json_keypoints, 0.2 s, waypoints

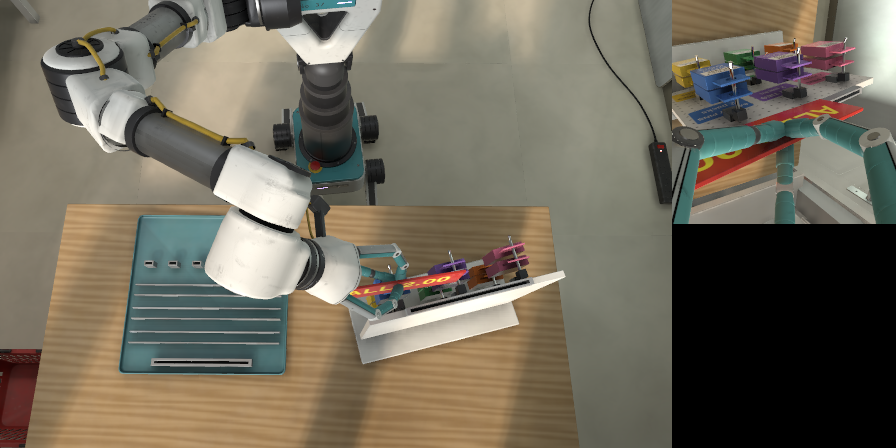R 643 50 407, 0 61 -80, 49 69 53, 0, tips 0 -4 199, 5 2 199, -8 5 200. Base. Camera 773 -52 1139, -30 3 -95, 10 100 0
{"arm": {"points": [642.9, -22.8, 502.3, 638.0, 42.9, 401.5, 647.8, 56.8, 412.0], "thumb": [0.0, -4.2, 199.0], "index": [4.7, 2.2, 199.1], "middle": [-7.6, 5.4, 199.5]}, "base": [0.0, 0.0, 0.000]}

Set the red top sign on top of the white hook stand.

{"arm": {"points": [673.1, 96.2, 512.7, 658.0, 153.4, 407.1, 671.4, 178.4, 423.8], "thumb": [0.0, 10.5, 193.4], "index": [-12.8, -7.7, 190.5], "middle": [11.5, -7.5, 190.5]}, "base": [-0.1, -0.2, 0.000]}
